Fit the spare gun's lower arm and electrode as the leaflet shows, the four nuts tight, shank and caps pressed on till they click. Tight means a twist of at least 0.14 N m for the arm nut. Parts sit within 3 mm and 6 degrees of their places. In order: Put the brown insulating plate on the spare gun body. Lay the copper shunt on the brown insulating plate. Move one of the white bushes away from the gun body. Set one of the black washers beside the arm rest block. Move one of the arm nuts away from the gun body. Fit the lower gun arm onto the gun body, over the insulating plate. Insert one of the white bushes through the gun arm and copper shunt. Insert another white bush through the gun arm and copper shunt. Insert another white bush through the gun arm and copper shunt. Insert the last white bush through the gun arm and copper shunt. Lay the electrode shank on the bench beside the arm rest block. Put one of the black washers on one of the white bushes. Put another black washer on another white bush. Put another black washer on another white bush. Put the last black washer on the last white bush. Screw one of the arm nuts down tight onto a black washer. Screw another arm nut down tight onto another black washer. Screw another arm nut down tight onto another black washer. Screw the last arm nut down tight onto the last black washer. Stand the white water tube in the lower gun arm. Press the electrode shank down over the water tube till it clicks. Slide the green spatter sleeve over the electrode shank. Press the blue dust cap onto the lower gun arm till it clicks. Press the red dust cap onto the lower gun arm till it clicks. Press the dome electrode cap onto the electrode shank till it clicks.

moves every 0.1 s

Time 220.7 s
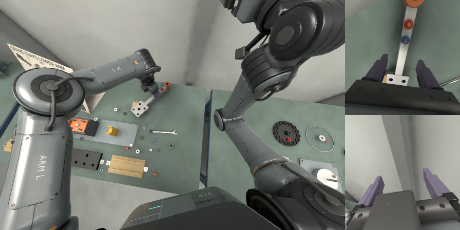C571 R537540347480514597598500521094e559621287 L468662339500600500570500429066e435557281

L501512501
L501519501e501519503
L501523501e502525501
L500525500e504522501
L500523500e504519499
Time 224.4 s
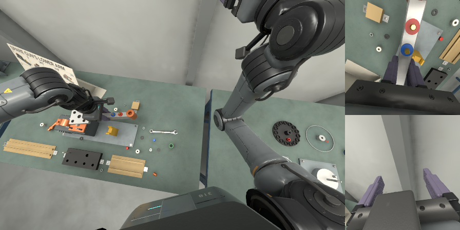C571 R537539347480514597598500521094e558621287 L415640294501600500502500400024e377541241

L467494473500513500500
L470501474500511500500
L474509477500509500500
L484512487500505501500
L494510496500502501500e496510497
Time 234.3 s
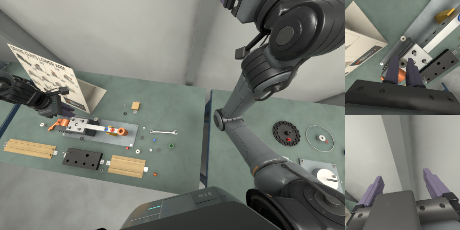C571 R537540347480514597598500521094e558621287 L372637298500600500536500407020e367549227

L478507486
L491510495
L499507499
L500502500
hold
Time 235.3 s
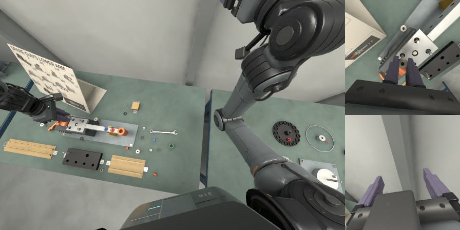C571 R537540347480514597598500521094e559621287 L366641295500600500536500407020e366551224

L500505500
L500505500
L500505500
L500505500
L500505500
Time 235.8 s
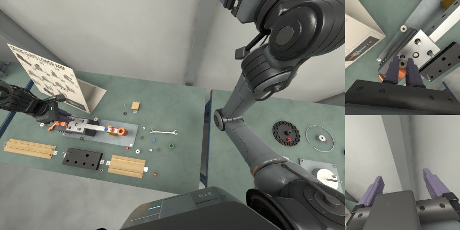C571 R537540347480514597598500521094e559621287 L366644295500600500536500407020e366552225

L500505500
L500505500
L500505500
L500505500
L500505500
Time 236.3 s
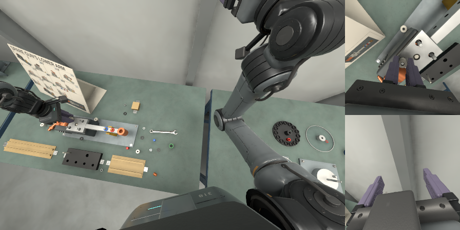C571 R537540347480514597598500521094e559621287 L366647295500600500536500407020e366553225

L500505500
L500505500
L500505500
L500505500
L500504500
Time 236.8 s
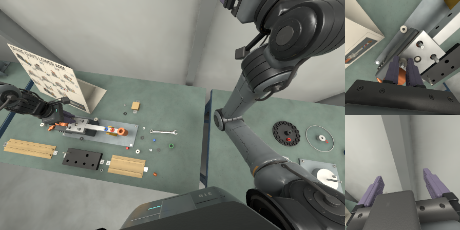C571 R537540347480514597598500521094e559621287 L366650295500600500536500407020e366554226

L500503500
L500501500
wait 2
L500500500500499500510
L500500500500499500509
hold
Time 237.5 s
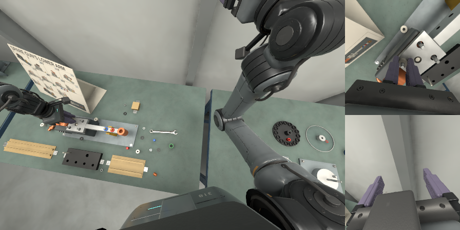C571 R537540347480514597598500521094e559621287 L366650295500600500536500407024e366555226

hold
L500497500
L500491500e501493500
L507483497
L519477491
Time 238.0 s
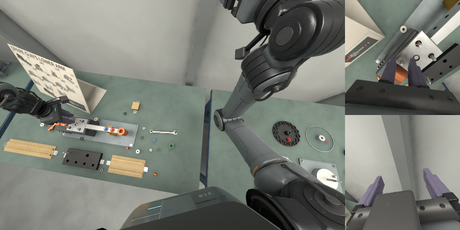C571 R537540347480514597598500521094e559622287 L367646294500600500536500407029e366552225

L531478483500500500504
L541484479
L546490477
L548493476
L549495475
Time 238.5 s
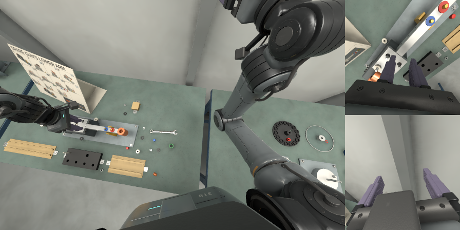C571 R537540347480514597598500521094e558622287 L389638283499600501536501407033e363551217

L549498475e502494501
L549501475e503494506
L549503475e504496511
L549507475
L548510476
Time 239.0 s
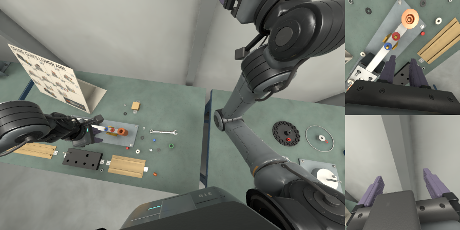C571 R537540347480514597598500521094e559622287 L415639269499600500536501407033e365549221

L539510480
L523508488
L513506494
L509505495
L509505495
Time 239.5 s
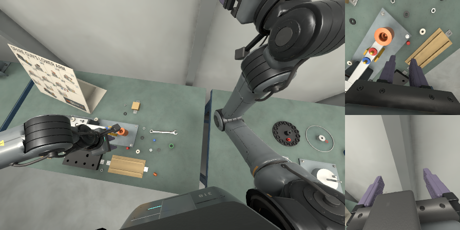C571 R537540347480514597598500521094e559622287 L428643262499600500536500407033e368549229

L510505495
L510505495
L510505495500501500500e504509510
L511505496e499532509
L511508495e498548507
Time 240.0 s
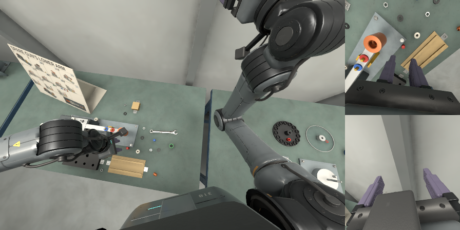C571 R537540347480514597598500521094e559622287 L434646259500600500535500406033e369555235

L518521491499499500500e506548517
L527534486
L527542486501500500500e520523531
L519543490e518511526
L508535494e512503517
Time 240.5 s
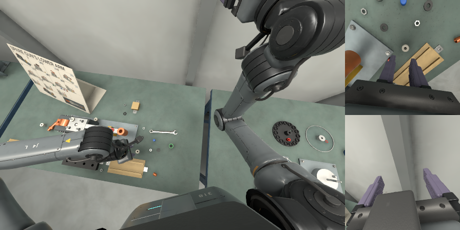C571 R537539347480514597598500521094e559621287 L445664253499600500536500407033e377572248

L501523498e507500508
L499510500e502499502
L500503500
L500500500
hold
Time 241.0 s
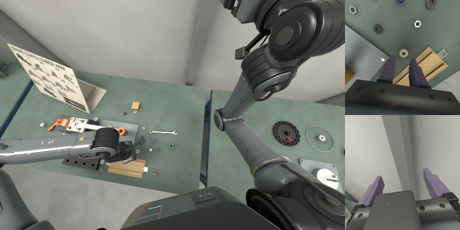C571 R537540347480514597598500521094e559622287 L446670253500600500536500407033e379573250

hold
L501500500
L504504501
L506508502
L506514502
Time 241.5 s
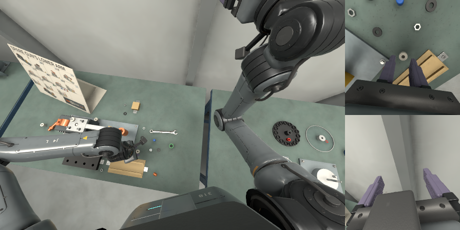C571 R537540347480514597598500521094e559622287 L447673253500600500536500407033e380574251

L505518502
L503515501
L501510500
hold
hold
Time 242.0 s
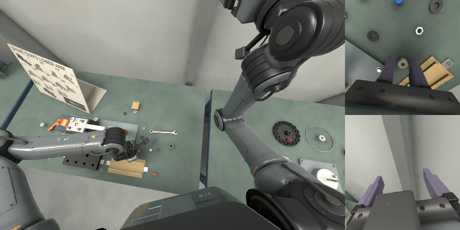C571 R537540347480514597598500521094e559622287 L448678254500600500536500407033e382579253

hold
L500500500500500500467
hold
hold
hold
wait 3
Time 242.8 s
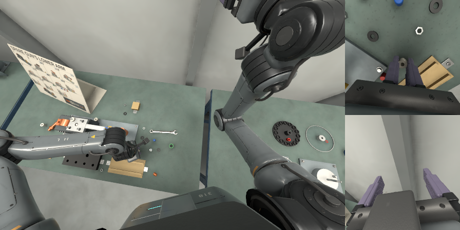C571 R537540347480514597598500521094e559622287 L448678254499600500536500407019e382579253

hold
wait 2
L500494500
L499485500
L497472501
L494460502e494468496
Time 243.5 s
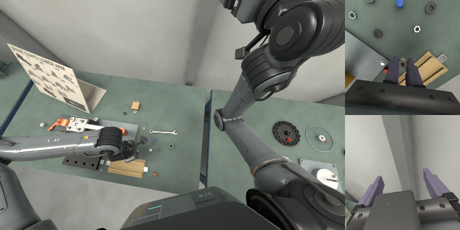C571 R537540347480514597598500521094e558622287 L448669254500600500536501407019e380574252

Re500500500 L489456504e491460491
L486457507e484476480
L483465507e480508472
L481475507e481512473
L481480507e487496477
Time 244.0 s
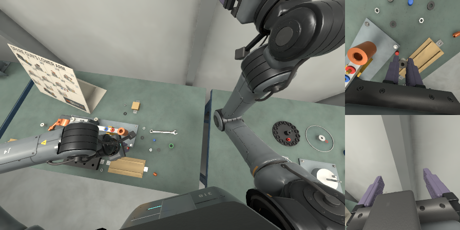C571 R537540347480514597598500521094e558622287 L439650257500600500536500407019e372567241

L479478509e489481478
L470475511e488470470
L462475514e487469463
L457478516e489475462
L455484517e493480467
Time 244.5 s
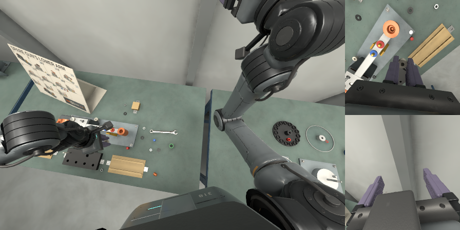C571 R537540347480514597598500521094e558622287 L420638265500600500536500407019e365554223

L455488518e496485474
L454491519
L453495519
L453499518
L452502518
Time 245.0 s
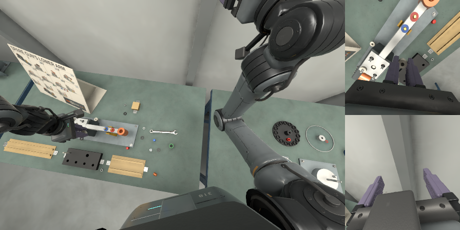C571 R537540347480514597598500521094e558622287 L394634275500600500536500407019e362552212

L454505518
L458509516
L467512513
L482513507e501499504
L494510503e501497503
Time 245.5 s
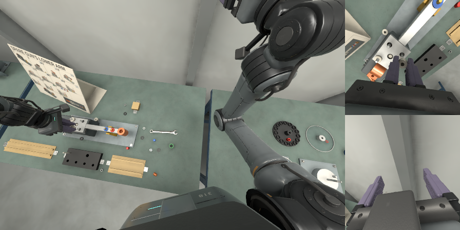C571 R537540347480514597598500521094e559622287 L377640282500600500536500407019e362554213

L500505501e500501501
hold
hold
hold
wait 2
L500500501
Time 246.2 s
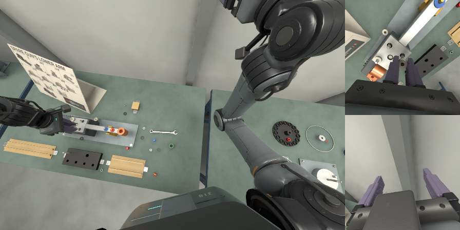C571 R537540347480514597598500521094e558622287 L378640282499600500536500407019e362554213

hold
hold
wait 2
L500502500
L500504499
L500505499
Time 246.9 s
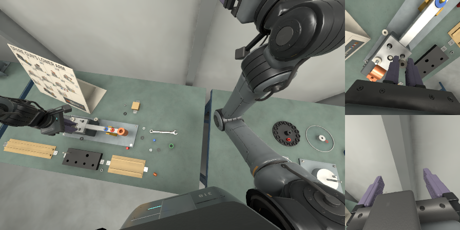C571 R537540347480514597598500521094e558622287 L378642282499600500536500407019e362554213

L500505500
L500505500
L500505500
L500506500
L500506500
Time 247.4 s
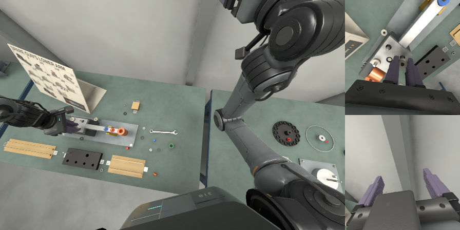C571 R537540347480514597598500521094e558622287 L377644282499600500536500407019e362555214

L500505500
L500505500
L500505500
L500506500
L500505500
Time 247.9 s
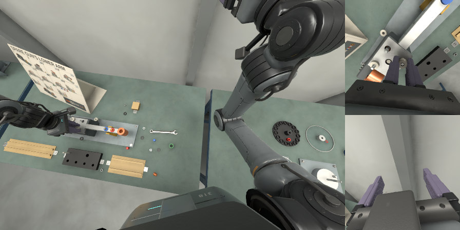C571 R537540347480514597598500521094e559622287 L377647282499600500536500407019e362556214

L500505500
L500505500
L500505500
L500505500
L500504500
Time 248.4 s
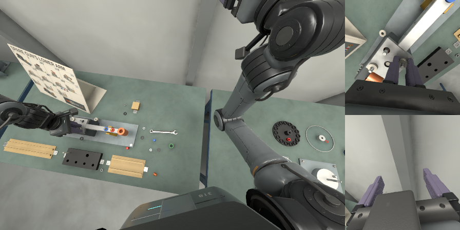C571 R537540347480514597598500521094e559622287 L377650282499600500536500407019e362557214

L500502500
hold
hold
L500500500500500500510
hold
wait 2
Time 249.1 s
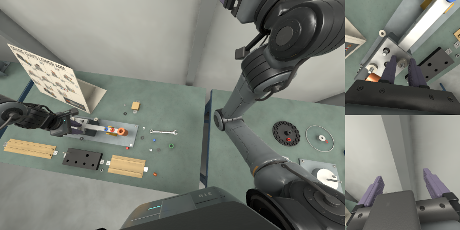C571 R537540347480514597598500521094e559622287 L377650282499600500536500407029e362557215

L500498500
L500493500
L497486501500497499500
L488478501500490498500
L476477503502481497504
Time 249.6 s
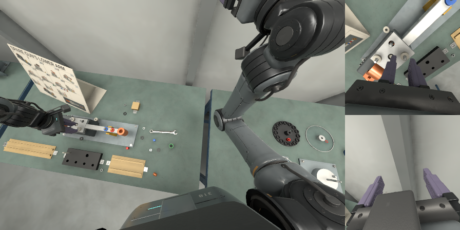C571 R537540347480514597598500521094e558622287 L374643282502600501546500411029e362556213

L463485506504470495500
L453495506505462494500
L449500507507460494500e498505487
L449504507508460495500
L448506508508459497500
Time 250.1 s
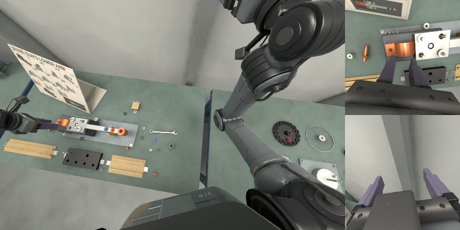C571 R537540347480514597598500521094e558622287 L348642286507598516593500464033e361559205

L447509508508459498500
L447511508509460500500
L448514507509461502500
L448517506509462503500
L449521506509463504500
